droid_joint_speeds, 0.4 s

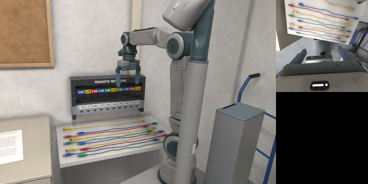R joints -17 1 -20 95 1 83 -3, 459 -19 370, 0 0 -100, 0 -100 0, 110. Torso joints 468. Base. Camera -416 627 660, 74 -61 -30, -62 -78 5

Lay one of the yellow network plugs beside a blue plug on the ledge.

[-0.03, 0.00, -0.03, 0.00, 0.00, 0.00, -0.01, 0.00, -0.092, 0.000, 0.000, 0.000]
